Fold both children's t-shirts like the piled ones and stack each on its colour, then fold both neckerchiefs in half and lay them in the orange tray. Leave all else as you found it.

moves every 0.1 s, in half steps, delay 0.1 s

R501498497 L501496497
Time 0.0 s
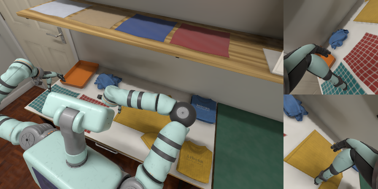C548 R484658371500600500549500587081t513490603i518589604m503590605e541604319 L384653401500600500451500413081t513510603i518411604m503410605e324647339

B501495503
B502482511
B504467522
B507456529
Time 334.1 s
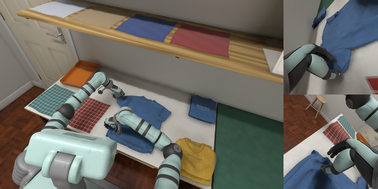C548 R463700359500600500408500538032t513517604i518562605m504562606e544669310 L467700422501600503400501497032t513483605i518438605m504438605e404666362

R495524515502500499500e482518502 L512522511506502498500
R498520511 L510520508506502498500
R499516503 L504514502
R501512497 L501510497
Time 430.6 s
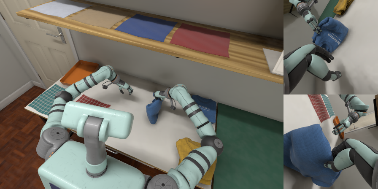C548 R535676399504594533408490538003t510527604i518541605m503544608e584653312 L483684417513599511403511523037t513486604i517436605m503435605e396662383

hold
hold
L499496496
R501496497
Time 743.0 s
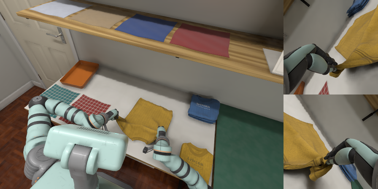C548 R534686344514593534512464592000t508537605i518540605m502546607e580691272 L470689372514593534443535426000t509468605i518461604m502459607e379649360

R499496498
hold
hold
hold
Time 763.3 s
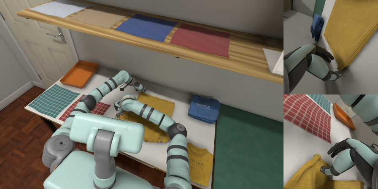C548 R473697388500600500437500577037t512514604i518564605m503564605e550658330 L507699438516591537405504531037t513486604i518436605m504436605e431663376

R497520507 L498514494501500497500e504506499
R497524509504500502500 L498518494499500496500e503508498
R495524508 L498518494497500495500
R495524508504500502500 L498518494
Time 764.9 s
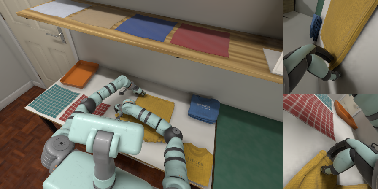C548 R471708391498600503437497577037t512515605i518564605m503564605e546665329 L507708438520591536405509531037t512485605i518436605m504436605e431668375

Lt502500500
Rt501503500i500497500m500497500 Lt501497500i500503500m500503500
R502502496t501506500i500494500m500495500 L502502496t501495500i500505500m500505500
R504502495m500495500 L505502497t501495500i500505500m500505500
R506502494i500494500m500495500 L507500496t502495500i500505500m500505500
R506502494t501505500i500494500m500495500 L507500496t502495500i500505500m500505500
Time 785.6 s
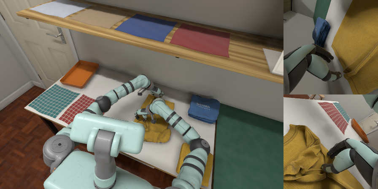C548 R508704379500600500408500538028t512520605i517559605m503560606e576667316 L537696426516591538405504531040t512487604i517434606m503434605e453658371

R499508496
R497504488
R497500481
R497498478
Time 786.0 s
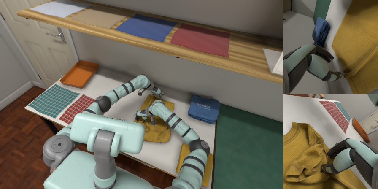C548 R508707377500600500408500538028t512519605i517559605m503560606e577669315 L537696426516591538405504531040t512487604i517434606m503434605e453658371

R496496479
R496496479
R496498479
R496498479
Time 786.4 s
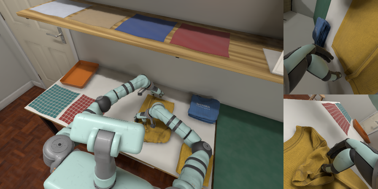C548 R507707373500600501408500539028t512519605i517559605m503560606e579669313 L537696426516591538405504531040t512487604i517434606m503434605e453658371

R497496478
R497496478
R496498479
R496498479
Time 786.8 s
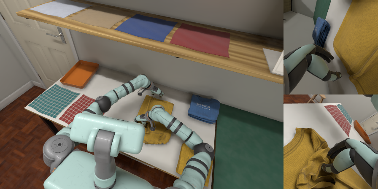C548 R507707369500600501408500539028t512519605i517559605m503560606e581669311 L537696426516591538405504531040t512487604i517434606m503434605e453658371

R497498478
R499498477
R497496478
R497496478
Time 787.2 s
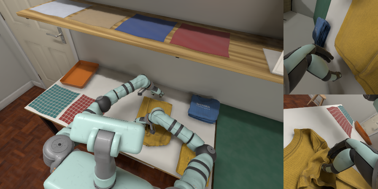C548 R506707364500600501408500539028t512519605i517559605m503560606e583669309 L537696426516591538405504531040t512487604i517434606m503434605e453658371

R497498478
R497498478
R499498477
R500498478
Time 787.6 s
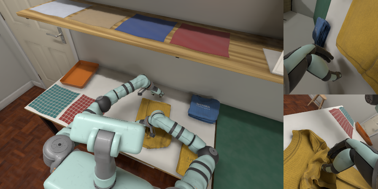C548 R506707360500600500408500539028t512519605i517559605m503560606e585669307 L537696426516591538405504531040t512487604i517434606m503434605e453658371

R499496479
R497494481
R497494481
R497494481
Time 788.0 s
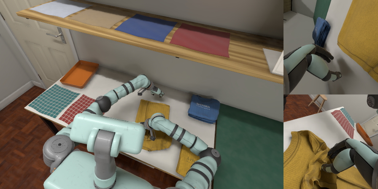C548 R506706355500600500408500539028t512519605i517559605m503560606e587669305 L537696426516591538405504531040t512487604i517434606m503434605e454658371

R501490483
R510472482
R520454480
R525446479
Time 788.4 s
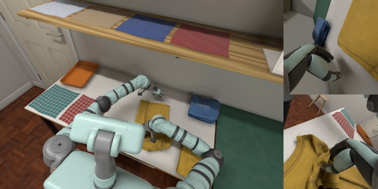C548 R507704351500600501408500539028t512519605i517559605m503560606e589667304 L537696426516591538405504531040t512487604i517434606m503434605e454658371

R524448482
R512468490
R502488496
hold
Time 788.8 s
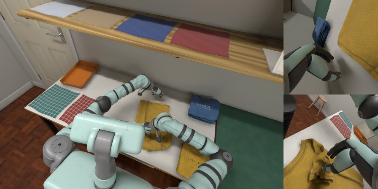C548 R512694348500600501408500539028t512519605i517559605m503560606e593660300 L538696426516591538405504531040t512487604i517434606m503434605e454658371

hold
R490496499497508495500t500498500i500502500m500502500 L478496469491498504500t500497500i500504500m500503500e465502513
R482494498495516492500t500493500i500507500m500507500 L456500440483496506500t500495500i500506500m500505500e429508523
R476494499493520490500t500492500i500508500m500508500 L446504432480496506500i500506500
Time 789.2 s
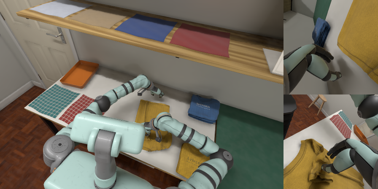C548 R511694348502600499409502541029t512519605i517560605m503560606e593659302 L536696423515592535405504530038t512486604i517435606m503435605e450658373

R476494499492520488500 L445502431478496507500t500496500m500504500
R478494500493520490500 L450502430477494508500t500496500i500504499m500501500
R481494500493520490500 L451502432478494510500t501484496i500512497m500505499
R480494499493520490500 L451504432478496510500t500498500i500502500m500501500
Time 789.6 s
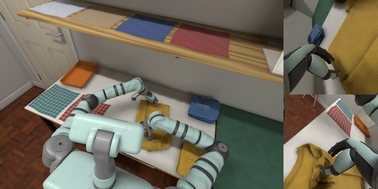C548 R507693348509599493417511554044t512512605i517567605m503568606e588653308 L525697408509597522403503526028t513481604i517442605m503440605e433660376

R480494499493520490500 L451502432478496507500t500503501i501496501
R480494499493518490500 L450502430478494507500
R481496500493518490500 L453506435478496507500
R487512502 L467516457484498505500i500499500
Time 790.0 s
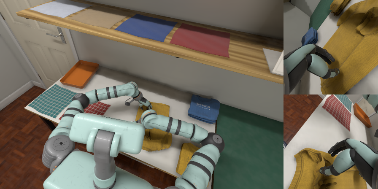C548 R503693348515598486427521565044t512511605i517567605m503568606e582647314 L514698393503600507402501521024t513479604i518442605m503441605e421660377

R493528504499502498500 L484526479
R499534506 L492532488
R499534506 L495528489
R498526501 L496518491
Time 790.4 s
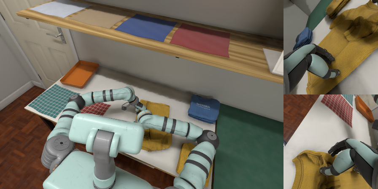C548 R501698349517597483431524568044t512511605i517567605m503568606e579649317 L509704387500600500402500520026t513480605i518441605m503441605e416663376

R499516496 L498508497
R499512496e501522497 L499506498
R501512497 L501506497
R501508497
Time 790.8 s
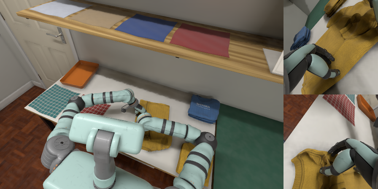C548 R501704349517597483431524568044t512511605i517567605m503568606e579654316 L508708386500600500402500520026t513480605i518441605m503441605e415665375

hold
hold
Li500499500
R501496497
R505496490
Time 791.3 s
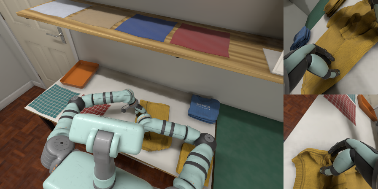C548 R501705349517597483431524568044t512511605i517567605m503568606e579655316 L508708386500600500402500520026t513480605i518442605m503441605e415665375

R508498483
R510498479 Lm500499501
R510498479 Lt500501499
R509498477
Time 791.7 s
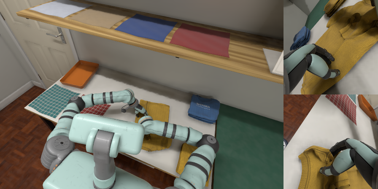C548 R503705345517597483431524568044t512511605i517567605m503568606e582654314 L508708386500600500402500520026t513480604i518441605m503441605e415665375

R509498477
R509498480
R508498483 Lm500500501
R508498483 Lt501493499i500505499m500503499
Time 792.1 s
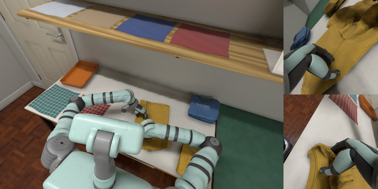C548 R504705342517597483431524568044t512511605i517567605m503568606e584654312 L509708386500600500402500520026t513481604i518442605m503442605e415665375

R507498481 Lt501485497i499509498m500505498
R507500481 Lt502483496i499511497m500506498
R507500481 Lt501490498i500507499
R507498481 Lt500499500i500502500m500502500
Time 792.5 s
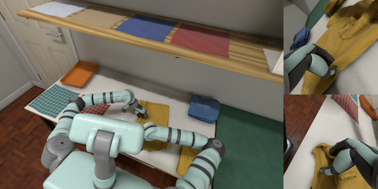C548 R506705338517597483431524568044t512511605i517568605m503568606e586654310 L509708386500600500402500520006t514467601i517450603m503447603e415665375

R505498482 Lt499504502i500499501m500501501
R506498484 Lt499505502i500498501
R508498483 L499500498t499504502
R508498483 Lt499503501m500501501
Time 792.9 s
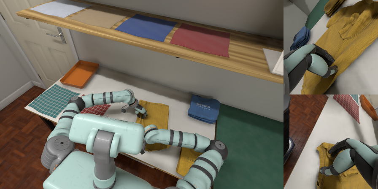C548 R508705334517597483431524568044t512511605i517568605m503568606e588654308 L509708386500600500402500520009t514470603i517450604m503448604e415665375

R508498483 Lt499503501
R508498483
R507498481
R506492484
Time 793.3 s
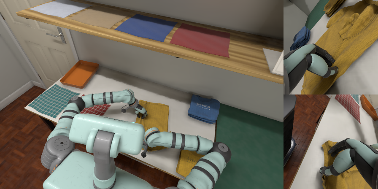C548 R510705331517597483431524568044t512511605i517568605m503568606e590654306 L509708386500600500402500520010t513472604i517450604m503448605e415665375

R504484488 Lt500502500i500498501
R503480491
R506480491
R508472495
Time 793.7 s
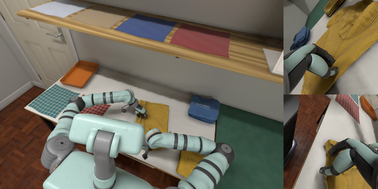C548 R511702328517597483431524568044t512511605i517568605m503568606e592650303 L509708386500600500402500520012t513473603i517449605m503448605e415665375

R509464499 Lt499502501
R511460502
R511462502
R506476501
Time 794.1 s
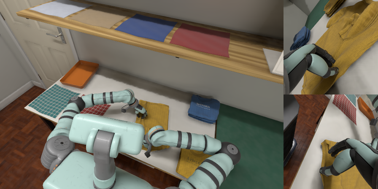C548 R514694328517597483431524568044t512511605i517568605m503568606e594644301 L509708386500600500402500520012t513473604i517449605m503448605e415665375

hold
hold
hold
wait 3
R499502527500490500500
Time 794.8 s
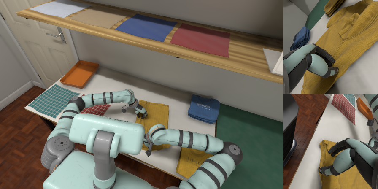C548 R514693328517597483431524568044t512511605i517568605m503568606e594643301 L509708386500600500402500520012t513473604i517449605m503448605e415665375

R496508555500480500500
R493510567500476500500
R494510564500476500500
R494510564502476499500e475534528
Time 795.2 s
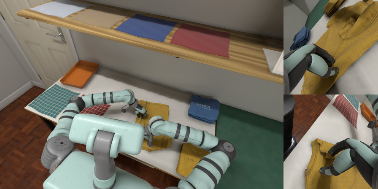C548 R513695340519597485421525557044t512511605i517568605m503568606e591647305 L509708386500600500402500520012t513474604i517449605m503448605e415665375

R493512559503478501500
R495514537503488501500
R499518513502496499500
R500520500
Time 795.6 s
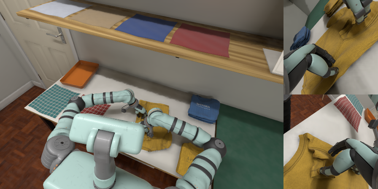C548 R512699351521597488415524546044t512511605i517568605m503568606e586653310 L509708386500600500402500520012t513474604i517449605m503448605e415665375

R499520498
R498518501
R500518500
R508510495
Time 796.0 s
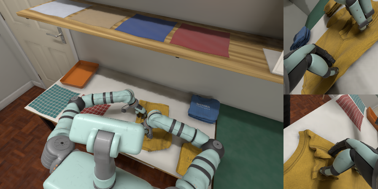C548 R512704351521597488415524546044t512511605i517568605m503568606e586656310 L509708386500600500402500520012t513474604i517449605m503448605e415665375

R516502492
R521498491
R521498491
R521498491
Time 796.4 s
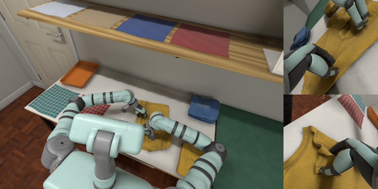C548 R516705350521597489415524546044t512511605i517568605m503568606e588657307 L509708386500600500402500520012t513473604i517449605m503448605e415665375

R521498491
R521498491
R521500491
R521500491
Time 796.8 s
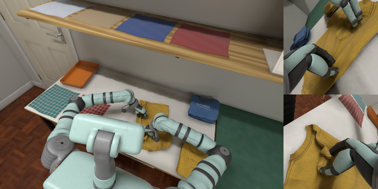C548 R520705348521597489415524546044t512511605i517568605m503568606e591657304 L509708386500600500402500520012t513473604i517449605m503448605e415665375

R521498491
R521496491m500499499
R521498491
R522498493
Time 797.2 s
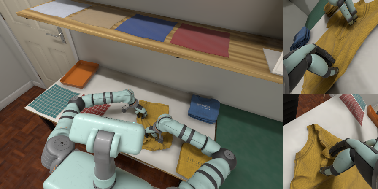C548 R526705347521597489415524546045t512511605i517568605m503568605e595656299 L509708386500600500402500520012t513473604i517449605m503448605e415665375

R522498493i501499500
R521500491
R521498491
R518490495
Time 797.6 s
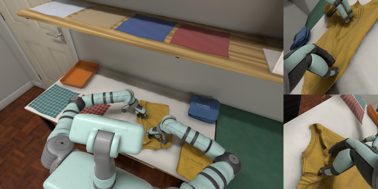C548 R530705345521597489415524546045t512511605i518568605m503568605e597656295 L509708386500600500402500520012t513473604i517449605m503448605e415665375

R515484497
R513482498
R511480498
R513470501
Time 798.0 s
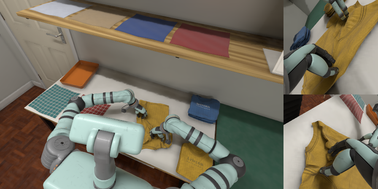C548 R534703345521597488415524546044t512511605i518567605m503568605e599654293 L509708386500600500402500520012t513474604i517449605m503448605e415665375

R512460504
R510456505
R510458505 Lt500501500
R507474503
